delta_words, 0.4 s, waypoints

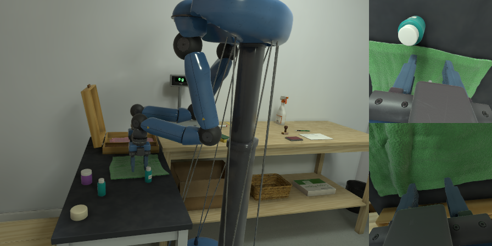R -235 509 1317, 0 100 0, -96 0 -28, 48. L -185 509 1092, 0 100 0, -95 0 -30, 48. Base. Camera 553, 1 25 97, 100 -5 0

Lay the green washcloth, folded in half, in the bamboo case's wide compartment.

R right 1 down 31 near 1 L down 30 tipaway 0 B500500500
